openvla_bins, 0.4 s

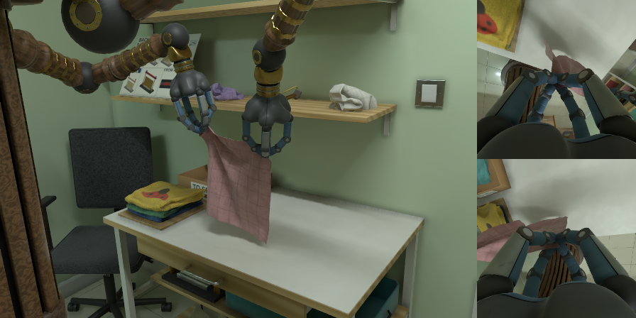R 78 -20 1143, 1 83 55, -11 55 -83, 5, tips 0 -14 174, 9 -2 172, -1 11 172, -11 1 172. L -118 -98 1281, 25 94 24, 81 -34 47, 3, tips 0 12 175, 10 2 174, 1 -11 175, -10 -2 175. Base. Camera 617, -4 -96 -28

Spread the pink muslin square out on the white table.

130 122 120 108 111 120 0 128 128 128 128 128 128 128 127 128 128 128 128 124 141 129 141 165 148 0 128 128 128 128 128 128 128 128 128 128 128 128 128 128 128
